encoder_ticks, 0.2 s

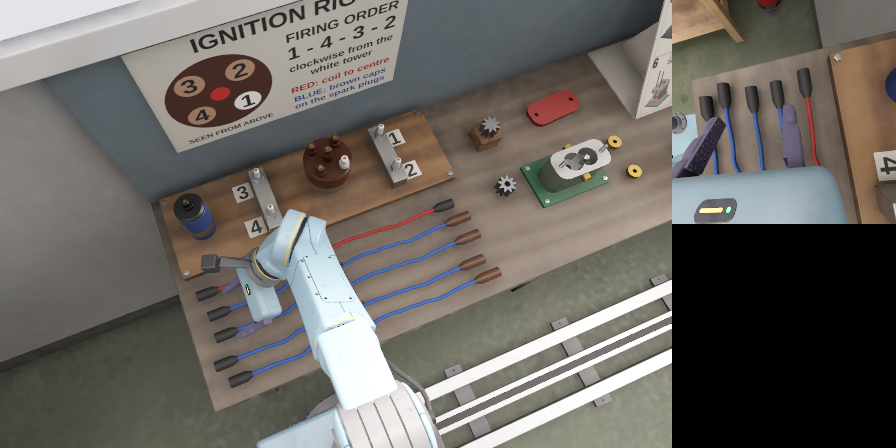R joints 1 6 -1 118 28 79 42, 432 129 73, 1 71 -71, 100 -1 1, 72. Torso joints 242. Base. Camera 190 44 939, 31 -15 -94, -38 -92 2
2055,2111,2041,3388,2361,2952,2525,72,242,0,0,2048

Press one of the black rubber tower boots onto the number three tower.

2053,2105,2039,3377,2351,2966,2535,72,220,0,0,2048
